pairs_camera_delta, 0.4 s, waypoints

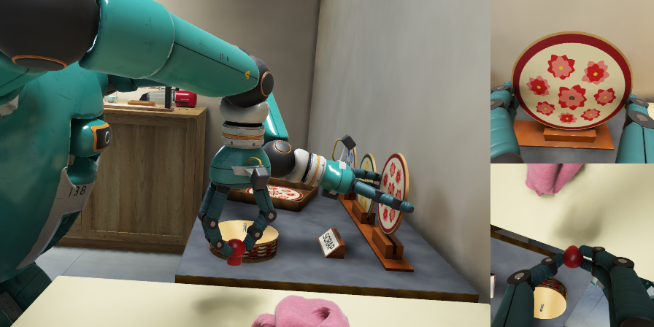R -14 117 691, -6 98 20, -91 2 -40, 20, tips 0 -20 144, 12 18 146, -12 18 146. L 284 60 899, 95 29 5, -1 20 -98, 126, tips 0 84 140, 12 -85 140, -12 -84 140. Base. Camera 338, 6 -98 -20

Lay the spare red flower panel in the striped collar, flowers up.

R: position x=+0 y=+0 z=+0 grip=-15 thumb thumb_x=+0 thumb_y=+29 thumb_z=-15 index index_x=+0 index_y=-25 index_z=-12 middle middle_x=+0 middle_y=-26 middle_z=-12 | L: position x=-46 y=-4 z=-1 rotation rx=-2.7 ry=-5.7 rz=+13.5 thumb thumb_x=+0 thumb_y=-7 thumb_z=+3 index index_x=+0 index_y=+9 index_z=+4 middle middle_x=+0 middle_y=+7 middle_z=+3 | base forward=+0 left=+0 turn_left=+0.0
